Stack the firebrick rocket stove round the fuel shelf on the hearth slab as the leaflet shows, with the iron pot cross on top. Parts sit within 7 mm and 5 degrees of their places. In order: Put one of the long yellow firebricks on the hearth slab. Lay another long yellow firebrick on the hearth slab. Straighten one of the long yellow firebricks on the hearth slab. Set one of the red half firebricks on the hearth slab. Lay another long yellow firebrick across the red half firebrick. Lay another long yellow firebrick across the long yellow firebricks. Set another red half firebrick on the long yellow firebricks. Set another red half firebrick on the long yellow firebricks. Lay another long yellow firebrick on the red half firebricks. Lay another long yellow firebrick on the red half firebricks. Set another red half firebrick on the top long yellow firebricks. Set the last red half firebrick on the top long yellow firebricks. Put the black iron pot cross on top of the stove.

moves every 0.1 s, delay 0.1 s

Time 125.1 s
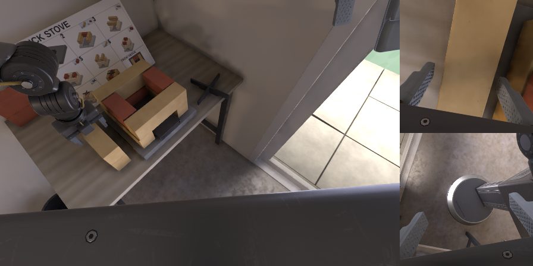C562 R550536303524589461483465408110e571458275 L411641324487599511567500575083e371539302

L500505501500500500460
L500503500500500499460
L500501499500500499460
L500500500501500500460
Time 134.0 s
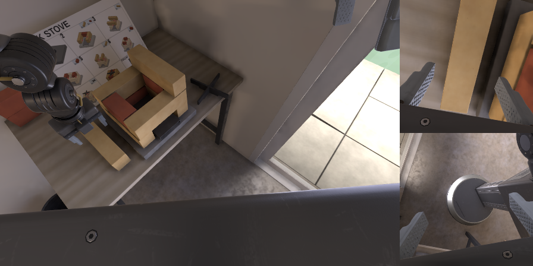C562 R550536303523589461483464408110e571458274 L414635322488599511567500575082e374531303

L494543504
L494540505e496537498
L496533504e497534497
L497526502e496527496
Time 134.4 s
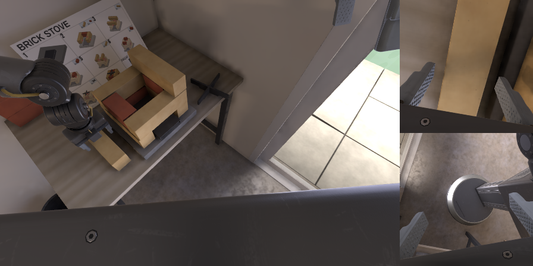C562 R550536303523589461483464408110e570458274 L412652323488599511567500575082e372549303

L498517501
L498511501501500500460
L500506501500500500460
L500503500500500500460
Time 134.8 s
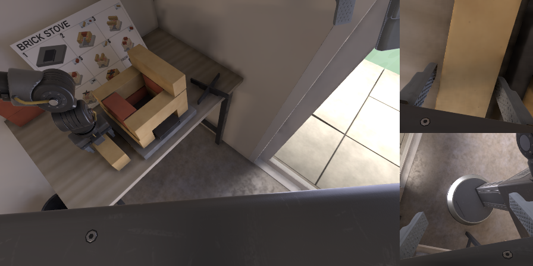C562 R550536303524589461483464408110e571458274 L411657324488599511567500575069e371554302

L500501500500500500460
L501500500501500500490
L501500500501500500490
L501500500500500500490
hold
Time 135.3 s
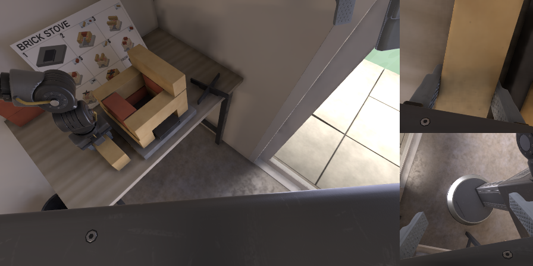C562 R550536303524589461483464408110e571458274 L411658324487599511567500575057e372554303

L501499500
L501494500
L501486500
L501471501
L502454502501500500500
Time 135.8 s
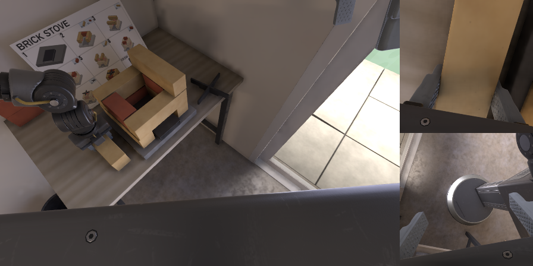C562 R550536303524589461483464408110e571458273 L411656323488599510566501575057e372552302

L504436502
L506430502e499450495
L507430505e504446496
L509435507e510445497
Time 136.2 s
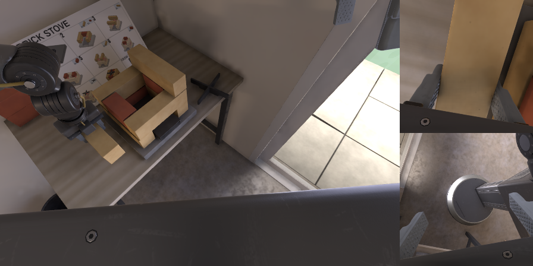C562 R550536303524589461483464408110e571458274 L412634324488599511566500575057e371535300

L514437512e516448499
L520441516e522450501
L527454522e531457508
L533469527e537470516
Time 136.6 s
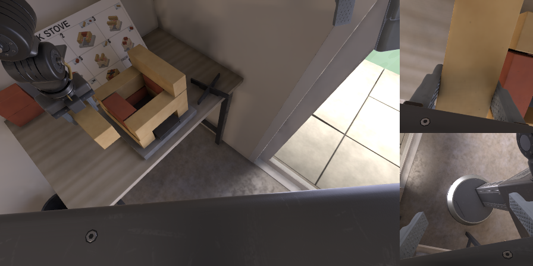C562 R550536303524589461483464408110e571458274 L418613329488599510566501575057e378516301

L535482529e538483520
L533488528e534492519
L525491520e526496514
L517492512e517496508
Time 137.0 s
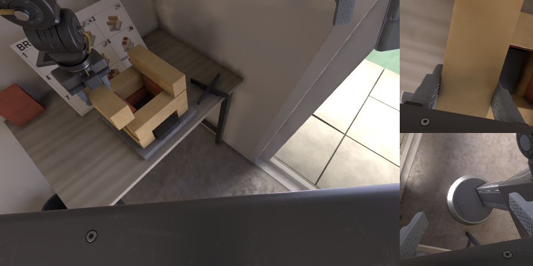C562 R550536303524589461483464408110e571458274 L430608340487599510566501575057e391513308

L507493504e508497503
Le503497501
hold
L501494499
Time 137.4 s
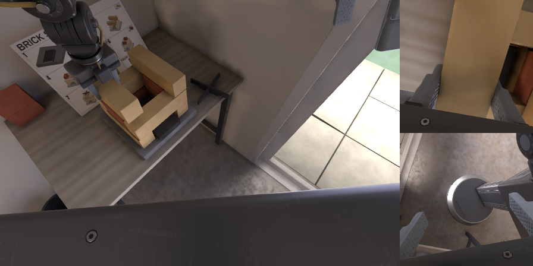C562 R550536303524589461483464408110e571458274 L433608343487599511567500575057e393513310

hold
hold
hold
L501493497
hold
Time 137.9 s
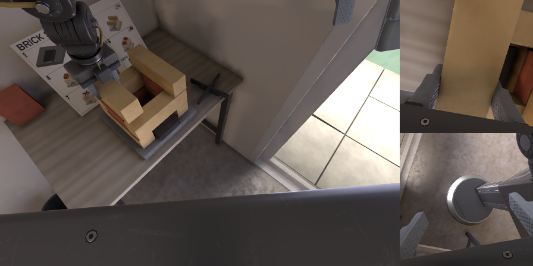C562 R550536303524589461483464408110e571458274 L433608343488599511567500575057e393513310

hold
hold
L502499499
L502505498e502505503
L501512498e503509505
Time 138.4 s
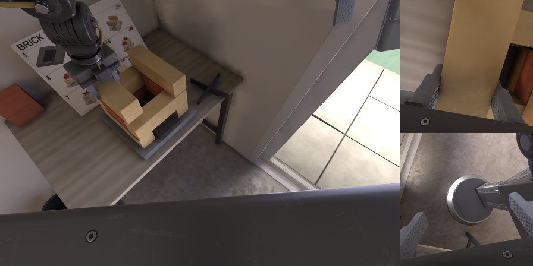C562 R550536303524589461483464408110e571458274 L433609343488599511567500575057e393514310

L500516498e502511505
L500515499e502511505
L501511498e502509504
L502504499e502504502
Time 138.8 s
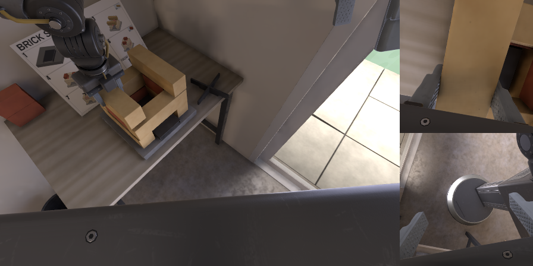C562 R550536303524589461483464408110e571458274 L433616342487599511567500575057e394519312

L501505498500500500517e501502501
L501501499e501499500
hold
hold
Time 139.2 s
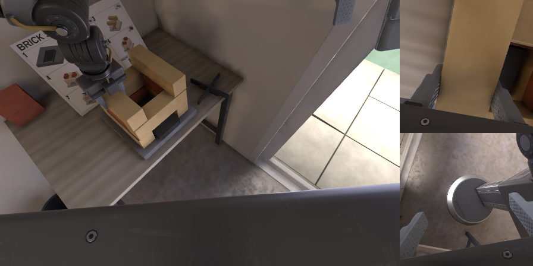C562 R550536303524589461483464408110e571458274 L433619343488599511567500575061e394520313

hold
hold
L500499499
L500493499
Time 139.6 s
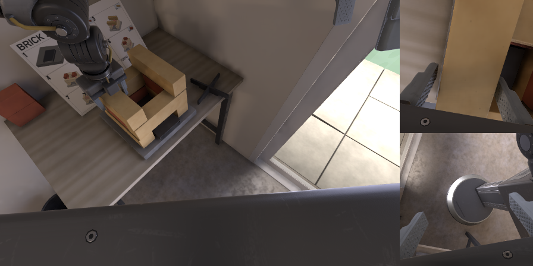C562 R550536303524589461483464408110e571458274 L433619343487599511567500575074e394520313

L499485499
L495470500500502500500
L490458500500504500517
L479454499501509501500
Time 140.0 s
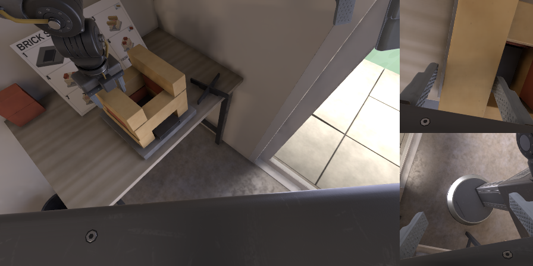C562 R550536303523589461483464408110e570458274 L432610343488599511568500574074e391513309

L468457498501513501500e473474469
L458471499502517502500e466484466
L452484500502519502500e462495466
L450496499502521502500e460506466
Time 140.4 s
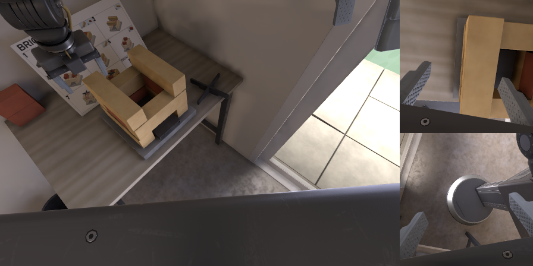C562 R550536303523589461483464408110e570458275 L421596343488598515579500562091e382507300

L451502500502521501500e461512467
L456511499502518501500
L463516499502515501500
L477518499501510501500
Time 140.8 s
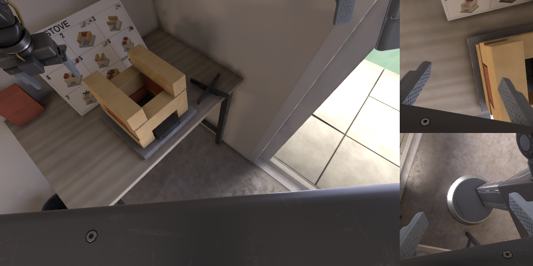C562 R550536303524589461483465408110e571458274 L400598342492597521593500536091e364513285

L490515500
L498509500
L500503500
hold
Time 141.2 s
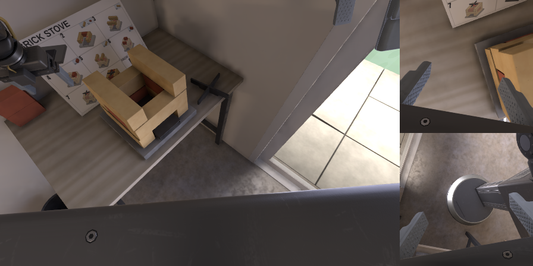C562 R550536303524589461483464408110e571458274 L396603342493597522596500530091e362516284

hold
hold
hold
hold
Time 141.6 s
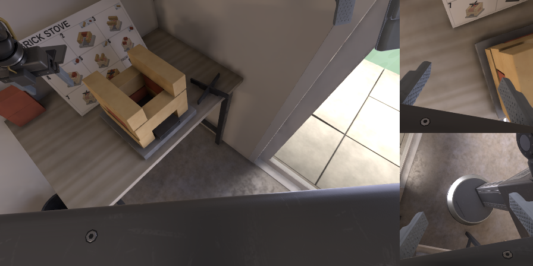C562 R550536303524589461483464408110e571458274 L396603342493597522595500530091e362516284

L500500502
hold
hold
hold
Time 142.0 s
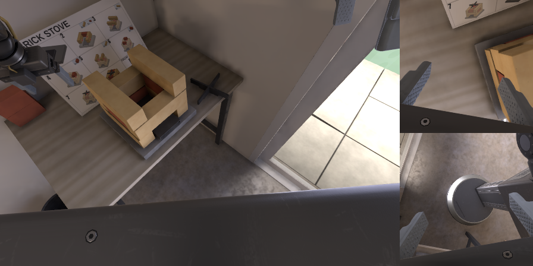C562 R550536303524589461483464408110e571458274 L395603342493597522595500530091e362516284

hold
B510500500
B525500500
L500502503500501500500 B538500500
B543500500
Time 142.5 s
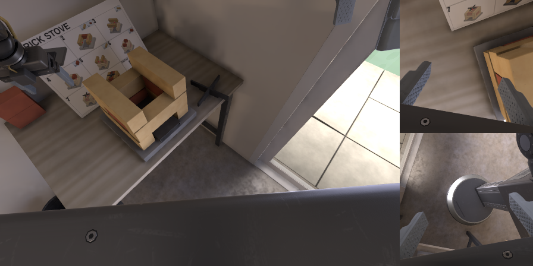C562 R550535304523589462483465408110e570458276 L395602343493597523595500530091e362516286

B537500500
B523500500
hold
hold
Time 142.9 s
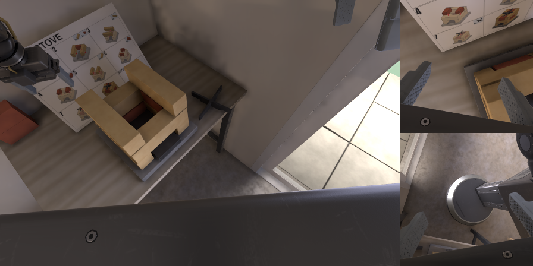C562 R550536303524589460483464409110e571458271 L396604341493597522596500529091e362516281

hold
hold
hold
hold
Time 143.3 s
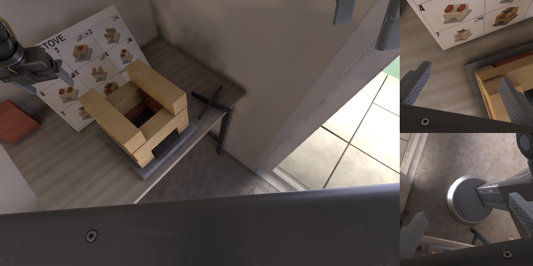C562 R550536303524589461483465408110e571458275 L395603342493597523596500529091e362516284

hold
hold
hold
hold
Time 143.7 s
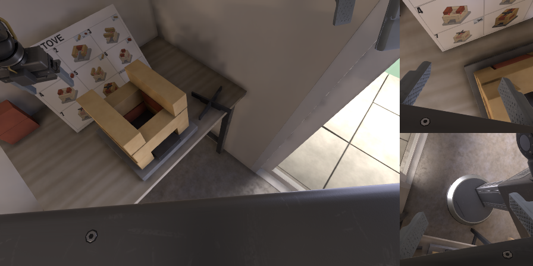C562 R550536303524589461483465408110e571458275 L395603342493597523596500529091e362516284

hold
L494502501500502500483
L486503500500505500500
L474506499501510500500
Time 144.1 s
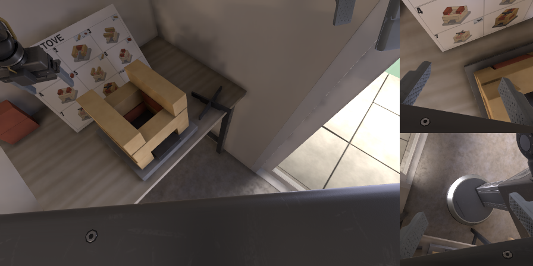C562 R550536303523589461483464408110e570458274 L394604342493597523596500527078e361517282

L464508499502515501517
L456510499503518501500
L454510498503519500500e475529466
L453510498503520500500
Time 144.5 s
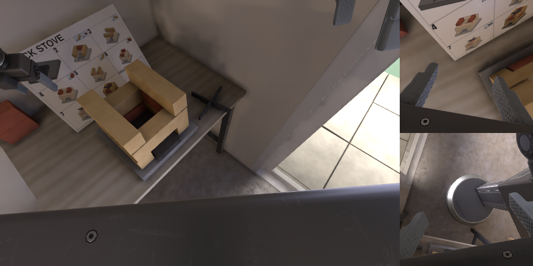C562 R550536303523589461483464408110e571458274 L380607342498597526600500507081e352526271

L453510497503520500500
L453509498503521500500e488521478
L453510498503520500500
L453510498503520500500
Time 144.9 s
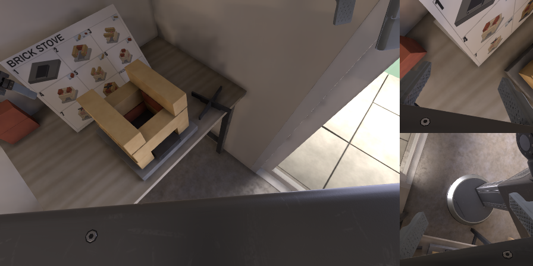C562 R550536303523589461483465408110e571458274 L363610341505596529598500483091e347532263

L452510498503520500500
L453509498502520499500
L455509498502520499500
L458509499502519500500e506506520
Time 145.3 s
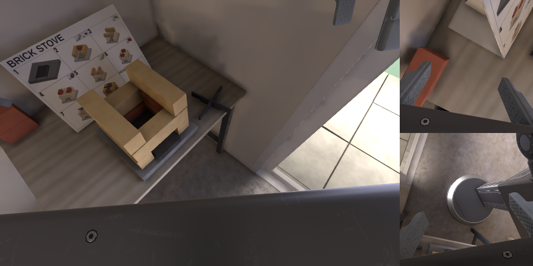C562 R550536303524589461483465408110e571458274 L342615340516594529588499453091e346537263

L463508499502516500500e508510525
L473507499502512500500e508508522
L483504499501508500500
L492501499
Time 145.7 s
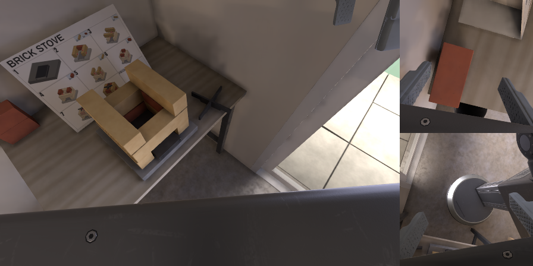C562 R550536303524589461483465408110e571458274 L329618340523593527577500436091e350539271

hold
L500499500
hold
hold
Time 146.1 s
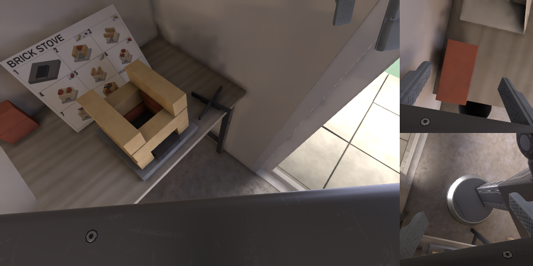C562 R550536303524589461483464408110e571458274 L327618340523594527576500435091e350539272

L500506500500500500497
L501513500
L501525500
L501534500
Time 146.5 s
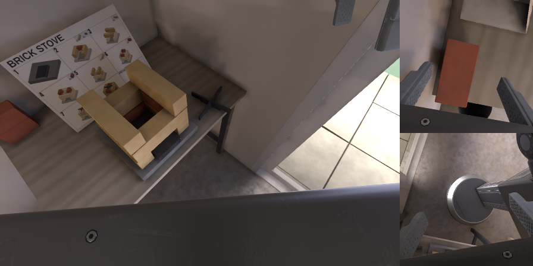C562 R550536303524589461483464408110e571458274 L327622340523594527576500435088e350541272

L500537499
L500534500
L500529500
L501523500
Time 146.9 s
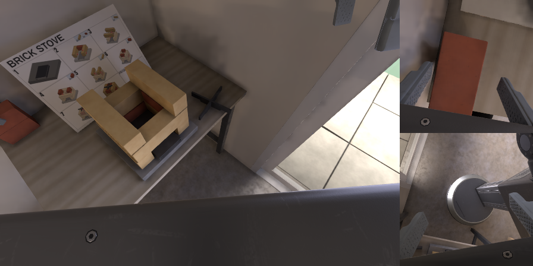C562 R550536303524589461483465408110e571458274 L328637340523594527576500435088e351550274

L500515500
L500509500501500500460
L500505500500500500460
L500502500500500500460
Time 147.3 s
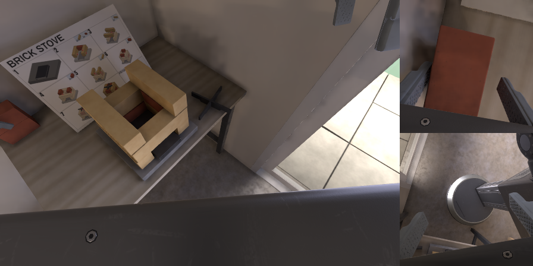C562 R550536303524589461483464408110e571458274 L327642340523593527576500435076e351552275

L501501499500501500460
L501500498500500500460
L501500499500500500490
L501500499500500500490
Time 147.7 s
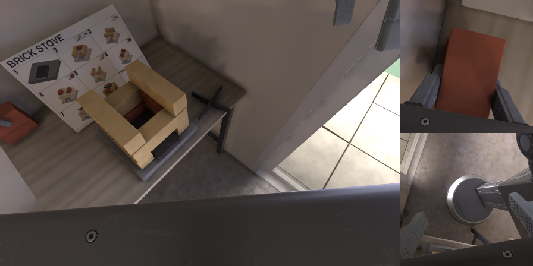C562 R550536303524589461483464408110e571458274 L327642340523593527576500435057e351552275

L501500499500500500490
hold
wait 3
L501495499
L501487499
